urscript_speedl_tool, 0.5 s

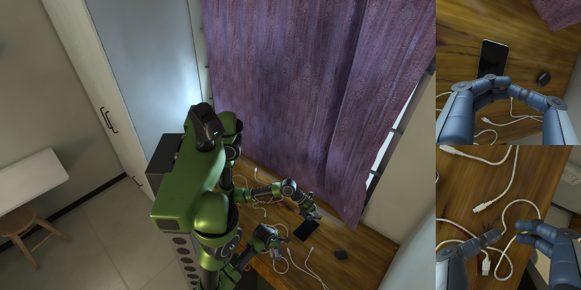R 200 1235 579, 28 93 -24, -34 -14 -93, 20, tips 0 -19 129, 12 19 131, -12 18 131. L 397 1163 725, 34 93 -10, 70 -33 -63, 0, tips 0 4 128, 12 -4 130, -12 -4 130. Base. Camera 1279, -6 64 77, 100 9 0

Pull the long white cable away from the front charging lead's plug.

speedl(in_tool([0.008, -0.005, 0.001, -0.11, 0.85, -1.01]), a=5) # right
rq_move(213) # right
set_thumb([0.000, 0.000, 0.000]) # right
set_index([0.000, 0.000, 0.000]) # right
set_middle([0.000, 0.000, 0.000]) # right
speedl(in_tool([0.000, 0.000, 0.000, 0.00, 0.00, 0.00]), a=5) # left
rq_move(255) # left
set_thumb([0.000, 0.000, 0.000]) # left
set_index([0.000, 0.000, 0.000]) # left
set_middle([0.000, 0.000, 0.000]) # left
set_base([0.000, 0.000, 0.000])
